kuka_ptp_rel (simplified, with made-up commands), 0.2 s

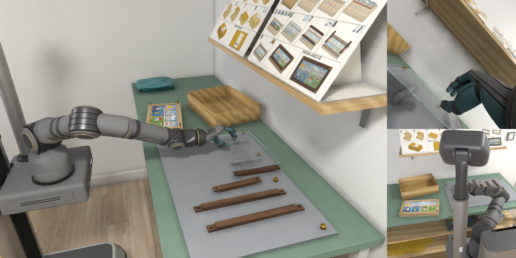R joints 51 63 56 89 -17 -29 -35, 714 -73 70, 73 3 -69, 69 3 73, 20, tips 13 23 104, 17 55 105, 3 55 105. Torso joints 438. Base. Camera 362 -1012 631, 20 87 -45, 97 -24 -3

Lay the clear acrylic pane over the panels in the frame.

PTP_REL {A1 -0.29, A2 4.24, A3 -0.31, A4 -1.44, A5 -4.54, A6 -2.27, A7 1.06}
GRIP(20.3)
